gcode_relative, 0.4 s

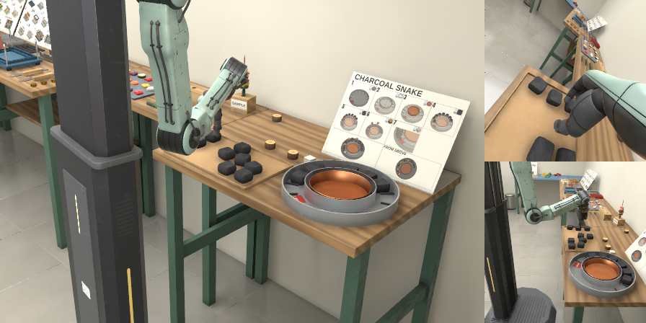R 428 289 86, 5 -1 -100, 5 100 -1, 30, tips 19 22 149, 19 90 150, 8 52 89, -13 49 79. Base. Camera -647 -1196 836, 57 70 -43, 78 -63 3

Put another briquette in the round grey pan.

G91 G1 X-23.3 Y46.9 Z-9.3 A-0.2 B1.9 C7.7 S29.3
